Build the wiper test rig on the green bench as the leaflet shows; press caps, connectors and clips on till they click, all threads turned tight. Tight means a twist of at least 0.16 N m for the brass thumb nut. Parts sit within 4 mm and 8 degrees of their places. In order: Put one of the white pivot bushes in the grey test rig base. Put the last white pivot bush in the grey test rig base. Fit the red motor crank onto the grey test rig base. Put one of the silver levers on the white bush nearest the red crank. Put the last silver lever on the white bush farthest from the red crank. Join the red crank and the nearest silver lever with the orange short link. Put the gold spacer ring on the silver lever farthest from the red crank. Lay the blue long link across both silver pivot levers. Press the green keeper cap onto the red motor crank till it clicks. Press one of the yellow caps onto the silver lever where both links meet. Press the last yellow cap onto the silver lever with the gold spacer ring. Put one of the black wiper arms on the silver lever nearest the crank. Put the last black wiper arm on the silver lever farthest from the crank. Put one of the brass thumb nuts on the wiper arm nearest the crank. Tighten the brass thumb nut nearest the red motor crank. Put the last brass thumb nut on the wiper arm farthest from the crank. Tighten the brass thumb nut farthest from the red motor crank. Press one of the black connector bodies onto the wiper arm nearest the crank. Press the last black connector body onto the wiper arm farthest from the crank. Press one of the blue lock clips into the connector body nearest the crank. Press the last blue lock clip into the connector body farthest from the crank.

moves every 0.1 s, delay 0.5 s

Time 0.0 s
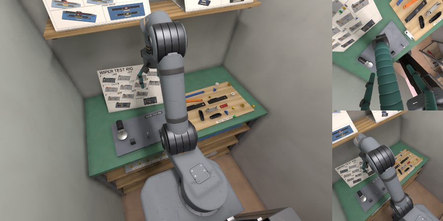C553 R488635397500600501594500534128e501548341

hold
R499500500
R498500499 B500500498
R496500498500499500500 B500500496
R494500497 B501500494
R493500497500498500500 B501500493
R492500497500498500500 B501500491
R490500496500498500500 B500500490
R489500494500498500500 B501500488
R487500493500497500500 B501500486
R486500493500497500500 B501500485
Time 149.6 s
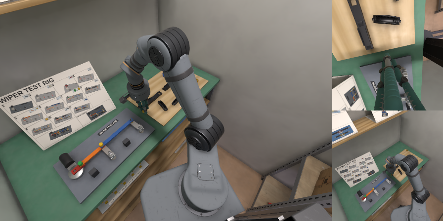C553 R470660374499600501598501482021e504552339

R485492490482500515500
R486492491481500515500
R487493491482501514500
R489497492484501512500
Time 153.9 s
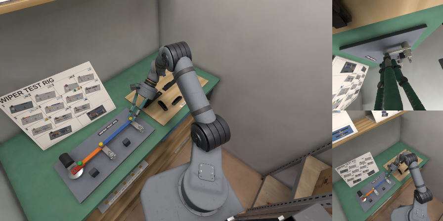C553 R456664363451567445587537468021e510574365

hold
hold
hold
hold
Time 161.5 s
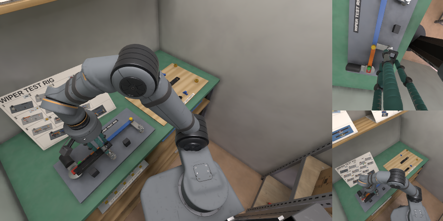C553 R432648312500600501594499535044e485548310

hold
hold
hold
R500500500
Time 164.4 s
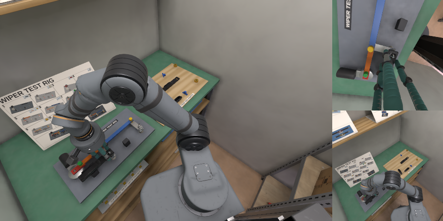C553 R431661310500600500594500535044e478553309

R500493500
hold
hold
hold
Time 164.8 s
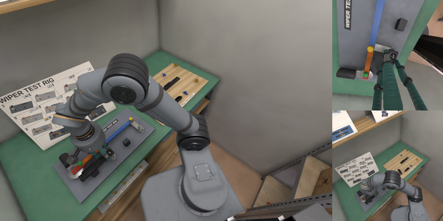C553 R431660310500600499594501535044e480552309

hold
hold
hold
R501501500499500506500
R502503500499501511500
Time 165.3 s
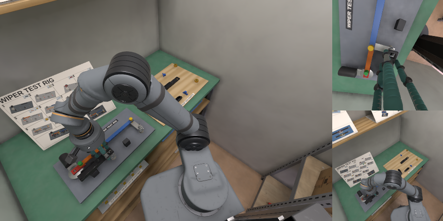C553 R431658310500600499594501535044e480552309

R504504501499501510500
R503504500499500505500
R498503498
R496502497501500500500
R497503497504500497500
R498504498506500495500
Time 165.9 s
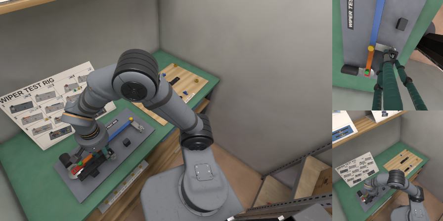C553 R432659310488599499593511534044e486550310

R497504500505500496500
R497503503501500498500
R497503504496500497500
R497504504493500494500
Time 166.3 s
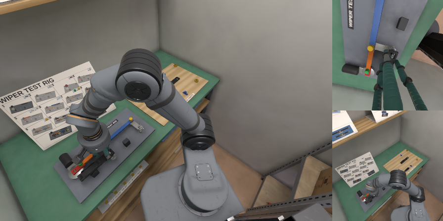C553 R431660309489599502593510534044e485551308

R498504502496500495500
R499504500
R500502500
hold
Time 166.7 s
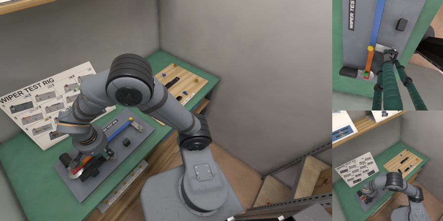C553 R431661310495600505594503534044e482552307

hold
R499503500
R500505500
hold
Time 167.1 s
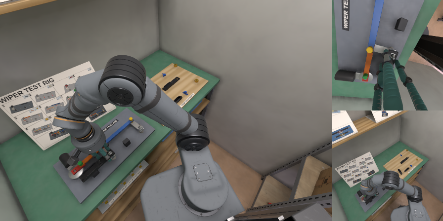C553 R431663310500600501594500534044e478554309

R500502501500500500510
hold
hold
hold
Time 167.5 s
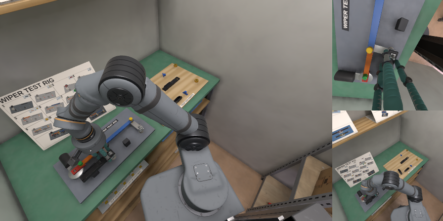C553 R431664310500600500594500534044e477554309

hold
hold
R500493500
R501484500500499500500
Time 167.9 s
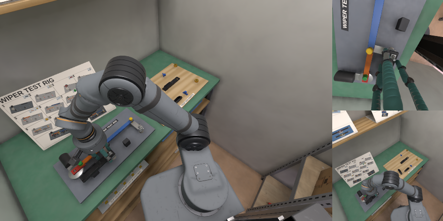C553 R431664310500600500594500534054e478554309

R503472504500497500500
R506465511500494499509
R513473523500491499500
R520485535500490500500
R526495544500489500500
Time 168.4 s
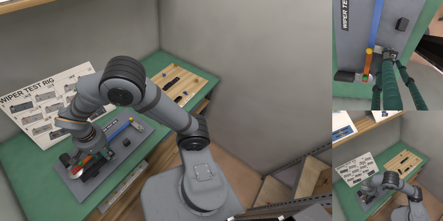C553 R431662310500600500594500534054e479553309

R527500546500489499500
R527503547500490499500
R527504547500490500500
R527504546500490500500
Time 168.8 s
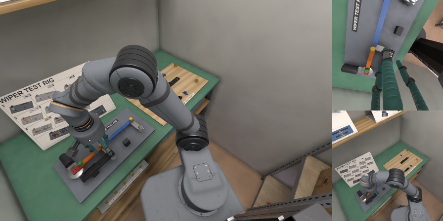C553 R435650317500600500590500544063e488548313

R528503547500490500500
R527503547500490500500
R527503547501490500500
R527503547501490500500e514509522
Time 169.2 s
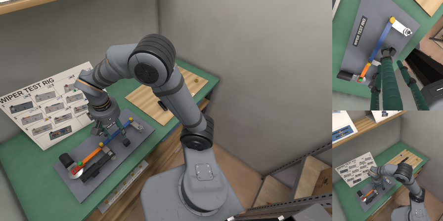C553 R447650337500600500582500558063e497547322

R527502547501490500500
R528503547501490500500
R528503547501490500500
R528503547501489500500
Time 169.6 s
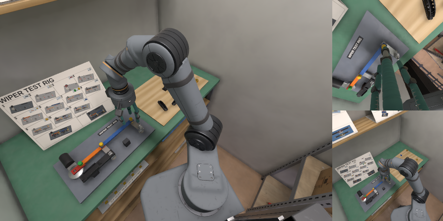C553 R458651355499600499573501568063e501548329

R528503547501489500500
R528503547501490500500
R527503547501490500500
R527503547501490499500
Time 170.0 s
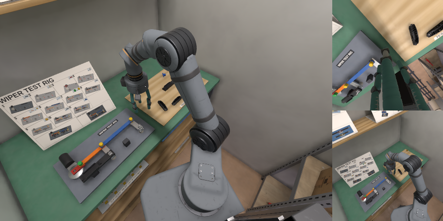C553 R471652379499600500560501580063e508553342

R527503547501490499500
R527503547501489500500
R527503547501489500500
R526504544501491500500
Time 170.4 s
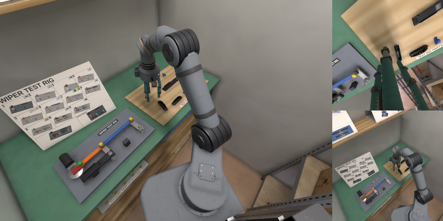C553 R482654397499600500548501588063e512558350

R523504541501491500500
R518509533501493500500
R512518524502495500500
R508521516502497499500
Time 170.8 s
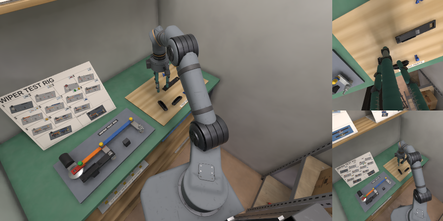C553 R496655420500600500532501595063e515571367

R504517509
R500511504
R498504501500500500500
hold
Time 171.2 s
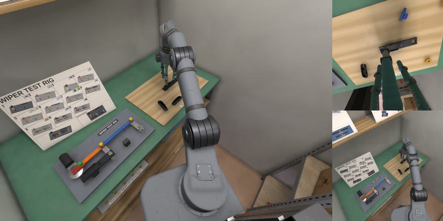C553 R505657434499600499521501598063e516586376

R500500501
hold
hold
hold
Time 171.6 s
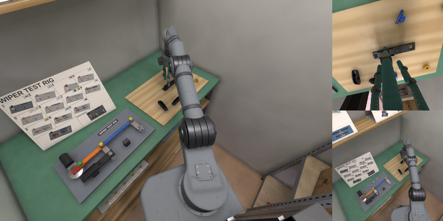C553 R508665438500600501519499598063e516595379

hold
R499506500500499500500e501491497
R499512499e502488496
R499517499e503493497
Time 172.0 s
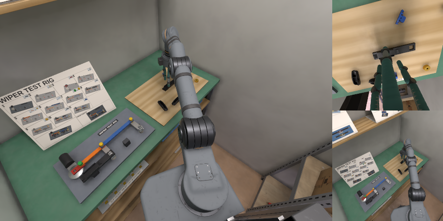C553 R508665438500600501519500598063e515596380

R500519499e503500498
R499516500
R500511501501500500500
R500505501
hold
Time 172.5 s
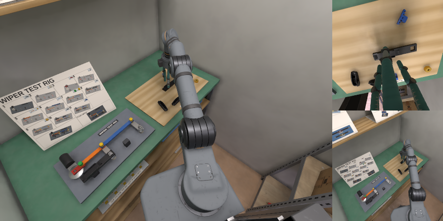C553 R507668438500600501518499598063e515594379

hold
hold
R500500500500500500460
R500500500500500500460
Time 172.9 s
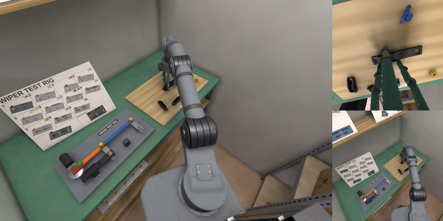C553 R507675438500600501518499598063e516594379

R500500500500500500460
R500500500500500500460
R500500500500500500460
R500500500500500500490
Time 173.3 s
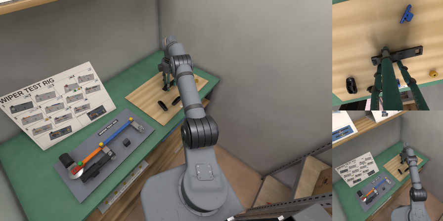C553 R507675438500600501518499598061e516594379

R500500500500500500490
R500500500500500500490
hold
hold
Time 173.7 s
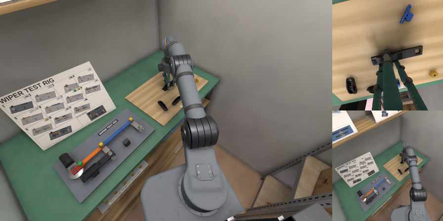C553 R507675438500600501518499598045e516594379

R499492499
R498484497
R494477487
R488475475
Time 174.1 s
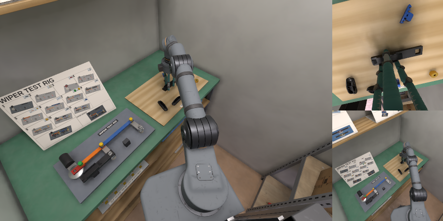C553 R507675438500600501518499598044e516594379

R482478462
R478486453
R477490450
R477491449
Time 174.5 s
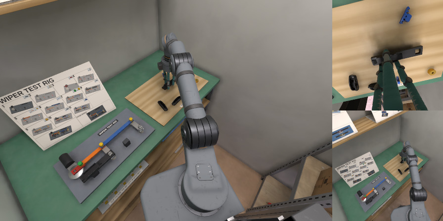C553 R506669435500600501518499598044e516587377

R476491450
R476491450
R475491450
R475491450
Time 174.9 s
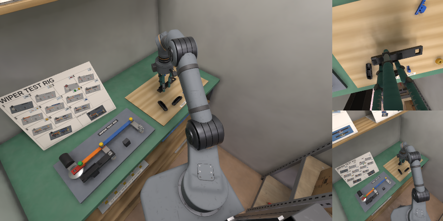C553 R497662417500600503518497598044e514566363

R475491451
R475491451
R475491450
R476491450
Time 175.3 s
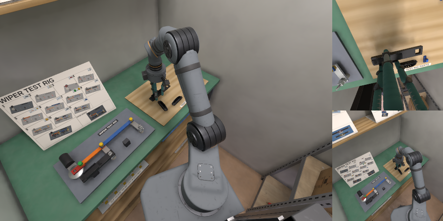C553 R486658396499600503518498598044e511555349

R476491451
R475491451
R475491451
R476491451
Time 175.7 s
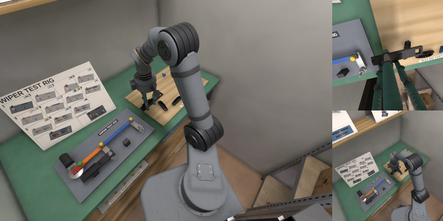C553 R475654374499600502518498598044e507547336

R476491452
R477493454
R482501463
R487509473
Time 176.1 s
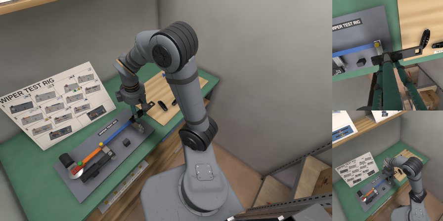C553 R464650352499600502518498598044e504543324

R493512487
R498512496
R500507499
hold
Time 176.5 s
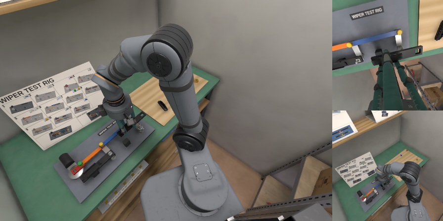C553 R454648333500600502518499598044e500541316

hold
hold
hold
hold
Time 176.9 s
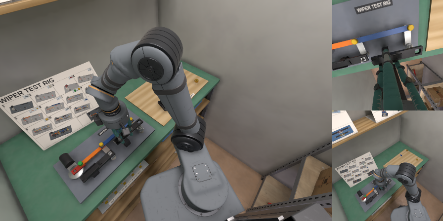C553 R452653329500600501518500598044e496542315

hold
R500503501498500499500
R499507502494500499500
R498509502492500500500
R499509502492501500500
R499507502495501500500
